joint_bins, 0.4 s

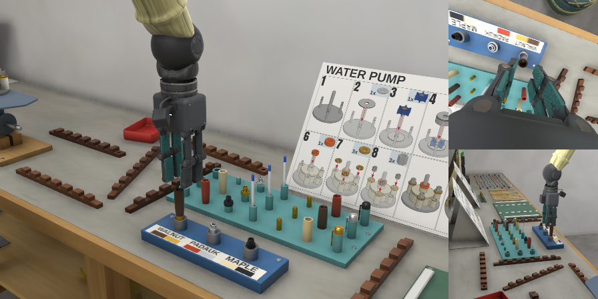R joints 140 3 8 110 -14 -32 7, 705 -168 129, 0 0 -100, -18 98 0, 32. Torso joints 647. Base. Camera 185 -852 509, 63 69 -37, 74 -67 0

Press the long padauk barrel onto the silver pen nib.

108 120 134 92 133 112 129 72 128 128 128 128
